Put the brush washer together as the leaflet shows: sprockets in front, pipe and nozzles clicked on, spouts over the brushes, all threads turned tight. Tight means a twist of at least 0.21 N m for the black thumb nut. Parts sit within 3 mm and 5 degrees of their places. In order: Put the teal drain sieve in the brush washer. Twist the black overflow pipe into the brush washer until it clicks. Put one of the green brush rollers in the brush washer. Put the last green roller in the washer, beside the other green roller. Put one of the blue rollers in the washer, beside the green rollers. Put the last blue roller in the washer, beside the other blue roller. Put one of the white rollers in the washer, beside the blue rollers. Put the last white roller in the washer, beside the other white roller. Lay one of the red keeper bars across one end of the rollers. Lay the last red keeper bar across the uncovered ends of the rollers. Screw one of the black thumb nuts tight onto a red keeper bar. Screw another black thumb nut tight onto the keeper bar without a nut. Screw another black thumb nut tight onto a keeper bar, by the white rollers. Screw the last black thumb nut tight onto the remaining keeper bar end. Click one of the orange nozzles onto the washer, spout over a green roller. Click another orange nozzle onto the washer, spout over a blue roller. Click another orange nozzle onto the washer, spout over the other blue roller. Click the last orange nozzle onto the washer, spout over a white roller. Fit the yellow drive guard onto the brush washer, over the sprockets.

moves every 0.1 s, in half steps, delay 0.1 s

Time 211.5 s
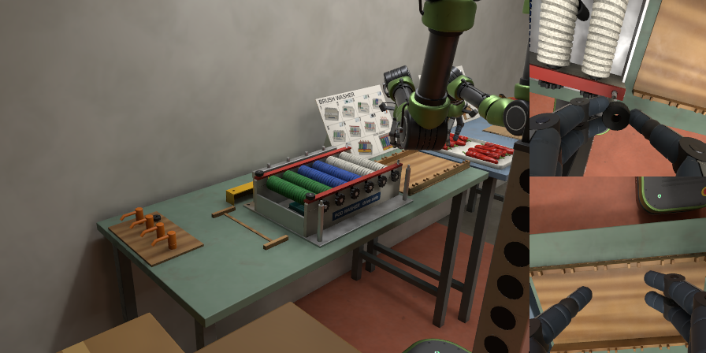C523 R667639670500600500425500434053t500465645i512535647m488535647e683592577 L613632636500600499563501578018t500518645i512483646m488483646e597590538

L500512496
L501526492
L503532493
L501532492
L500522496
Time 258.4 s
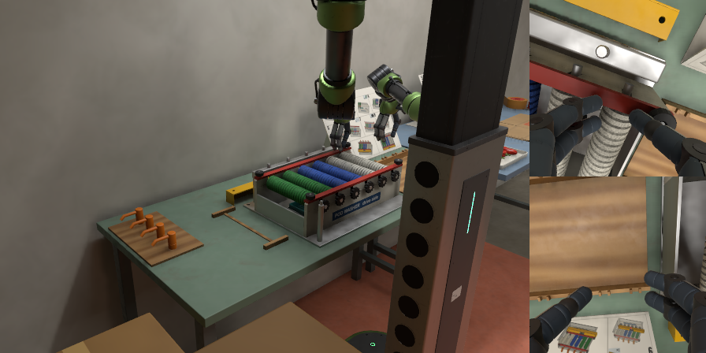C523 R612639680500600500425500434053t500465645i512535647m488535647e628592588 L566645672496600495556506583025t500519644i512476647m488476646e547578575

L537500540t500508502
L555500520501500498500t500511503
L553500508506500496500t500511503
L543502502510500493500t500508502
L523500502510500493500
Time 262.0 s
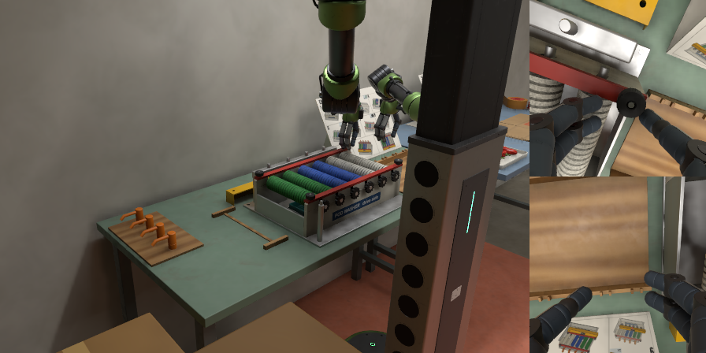C523 R613639680500600500424500435053t500465645i512535647m488535647e628592588 L577645671496600495556506583038t500531647i512476647m488476646e551579574

L440500487t500494498
L444500517
L455498542t500497499
L485500554t500502501
L512500556t500505502
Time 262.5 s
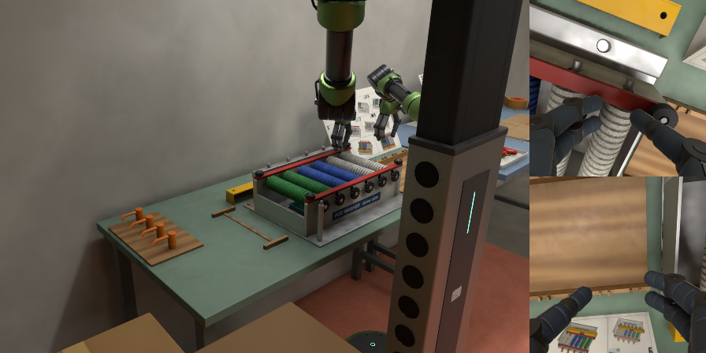C523 R612639680500600500424500434053t500465645i512535647m488535647e628592588 L567645671497600495556506583026t500519644i512476647m488476646e547578575

L538500539t500508502
L556498516t500512503
L563498482t500513503
L562500453t500510502
L530500437
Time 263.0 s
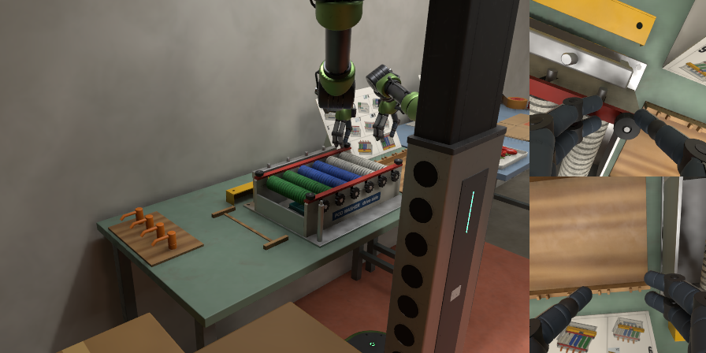C523 R612639681500600500424500434053t500465645i512535647m488535647e628592588 L573645677497600495555506583037t500530647i512476647m488476646e551576579

L495498441
L459498460t500496499
L438500486t500495499
L434500517t500495499
L439498543t500497499
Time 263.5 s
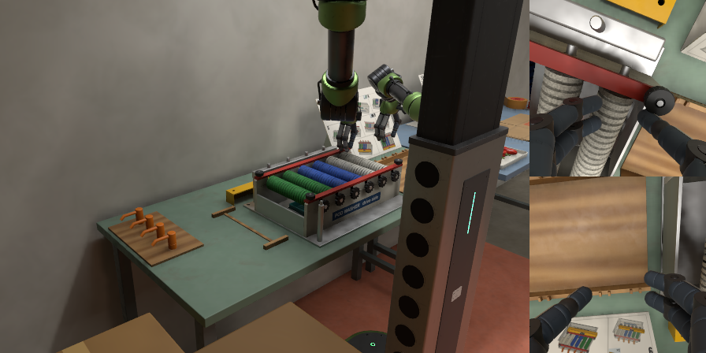C523 R612639680500600500424500434053t500465645i512535647m488535647e628592588 L571645668497600495556506583032t500525645i512476647m488476646e548581571

L476500564
L515500570t500503501
L551500549506500496500
L566500518511500494500
L554502497511500494500
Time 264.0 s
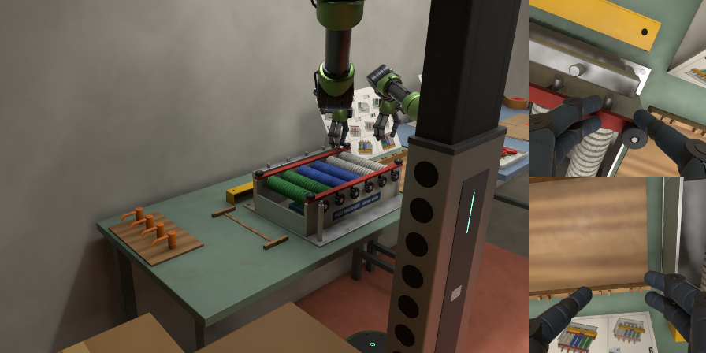C523 R612639681500600500424500434053t500465645i512535647m488535647e628592588 L570646679498600496556505583032t500525646i512476647m488476646e549574582

hold
hold
hold
hold
hold
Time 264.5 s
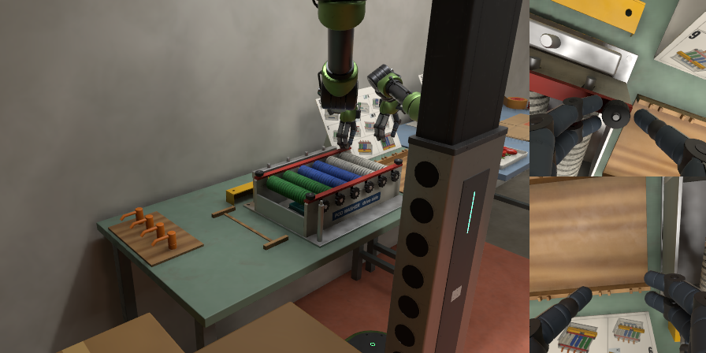C523 R612639680500600500424500434053t500465645i512535647m488535647e628592588 L575646679500600500556500583032t500525646i512476647m488476646e550575580

hold
L500498496501480498500
L499500497501464498500t500495500i500504500m500504500
L499500497501464498500i500505500
Lt500495500i500505500m500504500
